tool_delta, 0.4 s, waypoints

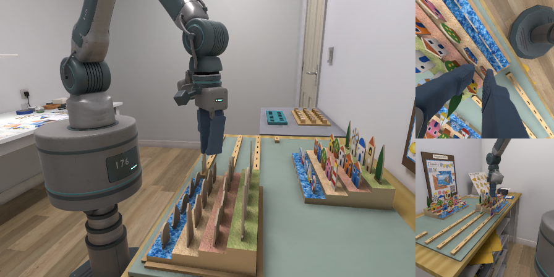R -4 204 589, 0 100 1, -42 -1 91, 20. Base. Camera 335, -1 29 96, 100 3 0

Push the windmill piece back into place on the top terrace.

R484473482500499592500 B500500500
